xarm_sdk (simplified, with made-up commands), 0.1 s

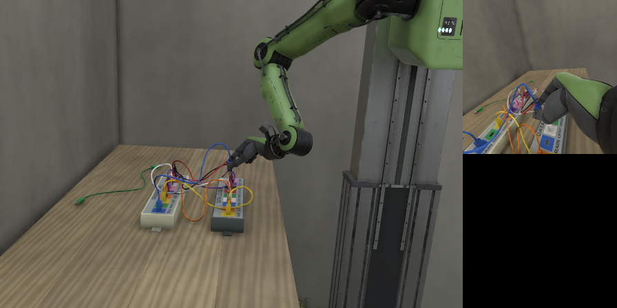R -58 -481 166, -11 -74 -67, -98 -3 19, 3, tips 15 34 125, 17 58 126, 6 45 63, -10 44 55. Base. Camera 1194 -516 543, -96 3 -27, 1 100 4
arm.set_servo_cartesian([-57.5, -480.7, 165.9, 164.4, -46.0, -76.9])
arm.set_gripper_position(25)
arm.move_thumb(15.5, 33.6, 124.6)
arm.move_index(16.5, 58.1, 125.7)
arm.move_middle(6.2, 44.8, 62.5)
arm.move_ring(-10.0, 43.5, 55.4)
base.move(0.0, 0.0, 0.0)

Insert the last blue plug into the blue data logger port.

arm.set_servo_cartesian([-48.4, -497.5, 164.0, 157.6, -39.3, -66.7])
arm.set_gripper_position(0)
arm.move_thumb(20.1, 65.6, 110.6)
arm.move_index(21.6, 27.7, 110.3)
arm.move_middle(6.2, 44.8, 62.4)
arm.move_ring(-10.0, 42.9, 55.7)
base.move(0.2, 0.0, 0.0)
